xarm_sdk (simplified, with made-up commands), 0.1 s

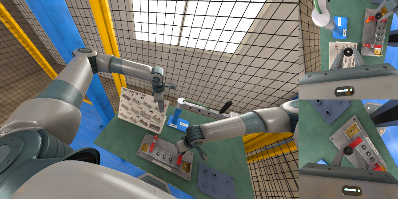R 386 -89 967, 0 0 -100, -68 73 0, 37. L 558 116 1123, 5 -19 -98, -98 -20 -1, 37. Base. Camera 130 31 1667, 63 26 -73, 39 -92 0
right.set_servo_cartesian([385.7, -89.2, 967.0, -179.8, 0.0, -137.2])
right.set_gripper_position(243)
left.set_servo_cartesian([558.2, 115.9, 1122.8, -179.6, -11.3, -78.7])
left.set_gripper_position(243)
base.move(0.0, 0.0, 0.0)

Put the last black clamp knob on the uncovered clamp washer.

right.set_servo_cartesian([385.3, -87.9, 964.2, -179.9, 0.1, -137.2])
right.set_gripper_position(179)
left.set_servo_cartesian([490.4, 109.2, 1087.5, -180.1, -11.4, -81.1])
left.set_gripper_position(3)
